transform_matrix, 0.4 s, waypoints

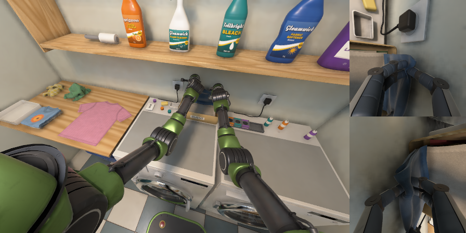R 910 -34 140, 63 17 -76, -78 10 -62, 3, tips 0 -10 142, 12 10 144, -12 10 144. L 909 125 180, 61 24 -76, 78 -1 63, 0, tips 0 7 141, 12 -8 144, -12 -8 144. Base. Camera 114 22 706, 66 19 -73, 27 -96 0
right matrix: 0.033 -0.775 0.631 0.910 -0.980 0.097 0.171 -0.034 -0.194 -0.624 -0.757 0.140; gripper: 0.003; thumb: 0.000 -0.010 0.142; index: 0.012 0.010 0.144; middle: -0.012 0.010 0.144
left matrix: -0.139 0.779 0.611 0.909 0.972 -0.012 0.236 0.125 0.191 0.627 -0.755 0.180; gripper: 0.000; thumb: 0.000 0.007 0.141; index: 0.012 -0.008 0.144; middle: -0.012 -0.008 0.144
base: 0.000 0.000 0.000

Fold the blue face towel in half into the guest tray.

right matrix: 0.044 -0.807 0.588 0.906 -0.985 0.063 0.161 -0.034 -0.167 -0.587 -0.792 0.123; gripper: 0.000; thumb: 0.000 0.015 0.127; index: 0.012 -0.009 0.135; middle: -0.012 -0.010 0.135
left matrix: -0.149 0.821 0.551 0.905 0.974 0.027 0.223 0.125 0.168 0.570 -0.804 0.159; thumb: 0.000 -0.016 0.127; index: 0.012 0.010 0.134; middle: -0.012 0.011 0.134
